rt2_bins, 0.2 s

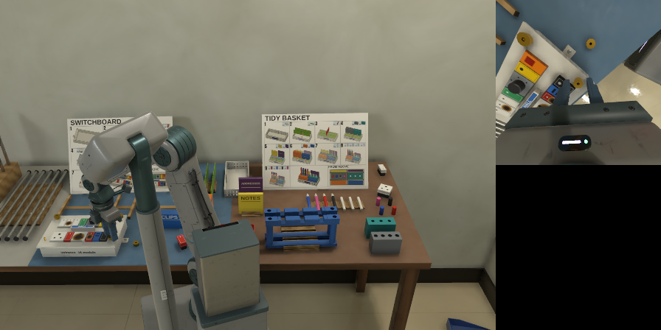R 348 277 75, 0 0 -100, -87 -49 0, 32. Base. Camera -884 161 1064, 81 -24 -54, -30 -95 -2

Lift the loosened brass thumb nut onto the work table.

0 128 128 127 129 129 51 255 128 128 128
